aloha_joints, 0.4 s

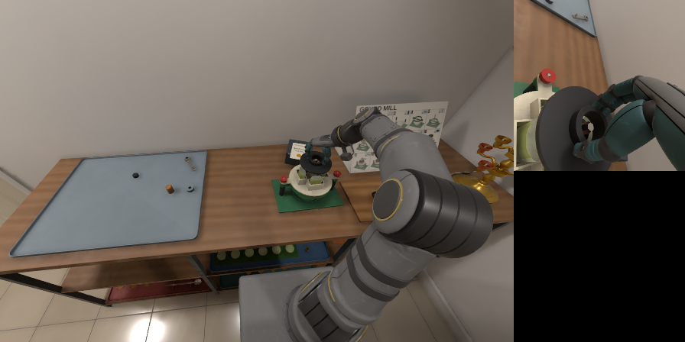R joints 61 13 38 98 30 57 -85, 482 -107 205, 7 -7 -100, 71 71 0, 42, tips 13 10 105, 20 65 105, 5 65 105. Torso joints 490. Base. Head -6 47. Camera 19 150 662, 68 -7 -73, -10 -99 0
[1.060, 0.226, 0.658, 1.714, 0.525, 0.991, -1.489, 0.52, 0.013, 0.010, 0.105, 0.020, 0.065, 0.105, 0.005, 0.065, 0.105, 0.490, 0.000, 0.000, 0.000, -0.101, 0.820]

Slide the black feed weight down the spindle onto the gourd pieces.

[1.058, 0.236, 0.657, 1.738, 0.529, 0.961, -1.506, 0.34, 0.013, 0.033, 0.100, 0.019, 0.054, 0.103, 0.005, 0.053, 0.102, 0.490, 0.000, 0.000, 0.000, -0.103, 0.820]
